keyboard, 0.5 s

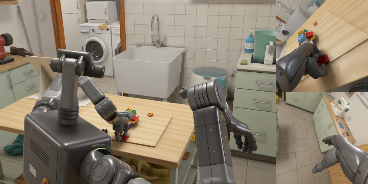R 235 455 687, 0 100 0, 87 0 49, 96, tips 15 -12 123, 21 106 124, 4 106 125, -13 107 122, -28 104 102. L -89 680 1161, 0 100 0, -38 0 -92, 16, tips 17 -25 106, 17 -67 107, 6 -44 74, -10 -40 66, -21 -39 59. Base. Camera 687, -1 36 93, 100 3 0

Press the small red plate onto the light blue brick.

L> x15 thumb 0 -4 -1 index 1 4 -1 middle 0 0 -4 ring 0 0 -4 little 1 0 -4
